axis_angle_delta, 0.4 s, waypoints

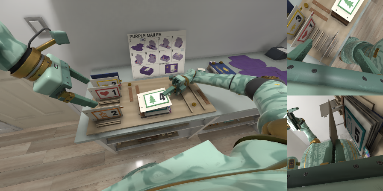R 419 -251 106, -25 96 -12, -3 -13 -99, 5. L 416 68 266, 8 -46 -88, -99 -17 0, 110. Base. Head -21 51. Camera 154 -27 505, 58 -22 -78, -36 -93 0

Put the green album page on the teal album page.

right position: 0.0 0.1 -2.6; rotation: -0.91 0.17 -0.36 1.2; gripper: 0.0
left position: 0.0 0.0 0.0
base: 0.0 0.0 0.0
